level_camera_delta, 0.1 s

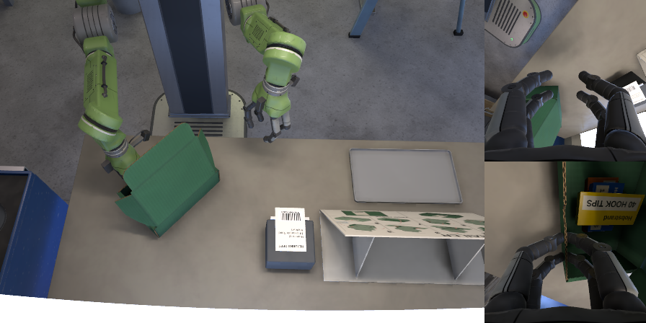R -292 1018 463, 10 99 -10, 72 -14 -68, 0, tips 18 -7 145, 18 5 146, -18 5 146, -18 -7 145. L 54 909 560, -13 98 -12, 68 0 -73, 40, tips 18 28 147, 18 -28 147, -18 -28 146, -18 28 147. Base. Camera 1898, 0 89 45, 100 0 0

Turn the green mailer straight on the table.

R499501517500514499500t500523486i500465475m500466475r500535476 L500500500500500500501t500500500i500499500m500500500r500501500 B500500500
